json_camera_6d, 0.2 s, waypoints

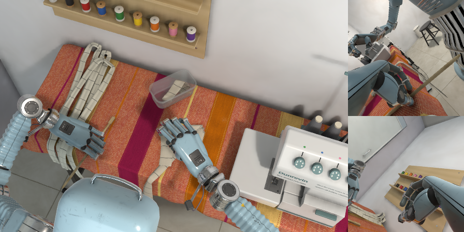R -21 65 1299, -43 -15 89, -42 -84 -34, 20, tips 16 71 126, 25 107 128, 6 107 127, -11 108 122, -27 110 106. L -283 115 1438, 6 39 92, -90 -37 22, 19, tips 16 -72 126, 25 -109 128, 6 -106 127, -11 -106 123, -28 -109 106. Camera 1330, 1 -49 -87
{"right": {"position": [-0.021, 0.065, 1.299], "rotation": [-0.799, 0.519, -0.303, -0.417, -0.842, -0.342], "gripper": 0.020, "thumb": [0.016, 0.071, 0.126], "index": [0.025, 0.107, 0.128], "middle": [0.006, 0.107, 0.127], "ring": [-0.011, 0.108, 0.122], "little": [-0.027, 0.110, 0.106]}, "left": {"position": [-0.283, 0.115, 1.438], "rotation": [-0.426, 0.844, -0.326, -0.903, -0.371, 0.217], "gripper": 0.019, "thumb": [0.016, -0.072, 0.126], "index": [0.025, -0.109, 0.128], "middle": [0.006, -0.106, 0.127], "ring": [-0.011, -0.106, 0.123], "little": [-0.028, -0.109, 0.106]}}

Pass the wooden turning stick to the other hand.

{"right": {"position": [-0.022, 0.065, 1.299], "rotation": [-0.799, 0.520, -0.303, -0.417, -0.842, -0.342], "gripper": 0.021, "thumb": [0.016, 0.070, 0.127], "index": [0.025, 0.107, 0.128], "middle": [0.006, 0.107, 0.127], "ring": [-0.011, 0.108, 0.122], "little": [-0.027, 0.110, 0.106]}, "left": {"position": [-0.291, 0.124, 1.433], "rotation": [-0.452, 0.821, -0.349, -0.889, -0.380, 0.255], "gripper": 0.017, "thumb": [0.016, -0.072, 0.126], "index": [0.025, -0.106, 0.127], "middle": [0.006, -0.106, 0.127], "ring": [-0.011, -0.106, 0.123], "little": [-0.028, -0.109, 0.106]}}
